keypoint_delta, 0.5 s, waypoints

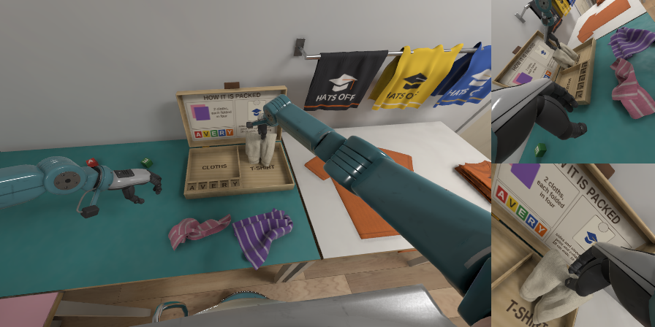R 69 514 578, -1 100 -1, -11 0 99, 0, tips 14 40 122, 21 55 125, 4 55 124. L -304 509 296, 0 100 0, -70 0 -71, 36, tips 15 -22 124, 21 -72 125, 4 -72 125. Base. Head -7 50. Camera 1431, 0 77 64, 100 0 0

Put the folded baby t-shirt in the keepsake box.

R510577410500500503499498512t504515494i500488495m500496498 L500500500497500497503500503t500500500i500500500m500500500
